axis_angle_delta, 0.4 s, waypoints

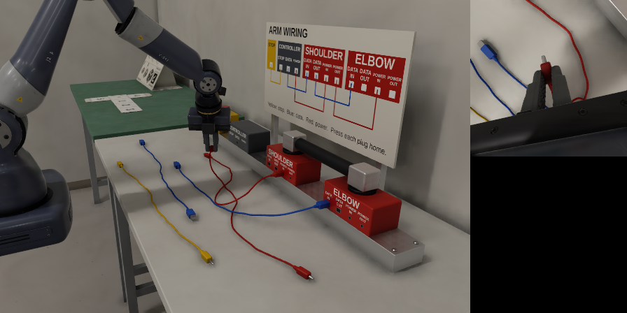R 564 53 95, 16 30 -94, 88 -48 -1, 12. Base. Camera 171 -921 467, 40 84 -36, 90 -43 0

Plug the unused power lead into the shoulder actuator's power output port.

position: 2.7 -10.4 0.4; rotation: -0.01 0.00 -1.00 35.0; gripper: 0.0
base: 0.0 0.0 0.0
